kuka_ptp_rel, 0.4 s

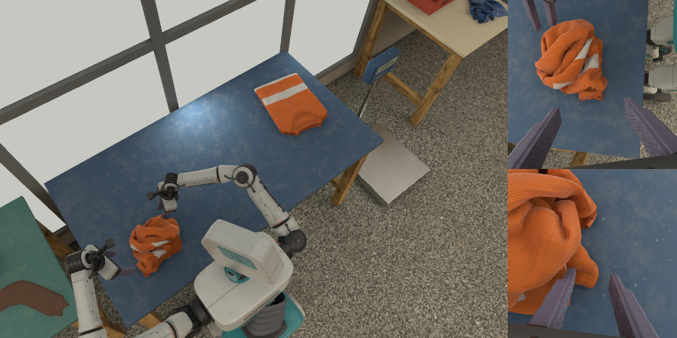R joints 115 1 -123 67 -45 55 -24, 545 80 38, 9 33 -94, 96 -28 0, 48. L joints 2 127 21 99 -32 90 -54, 362 313 259, 8 -33 -94, -97 -23 0, 90. Torso joints 211. Base. Camera -229 217 1684, 37 -32 -87, -62 -79 3

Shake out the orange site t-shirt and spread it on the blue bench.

R: PTP_REL {A1 -0.16, A2 0.12, A3 -0.05, A4 -0.03, A5 -0.07, A6 -0.06, A7 -0.15}
R: GRIP(45.1)
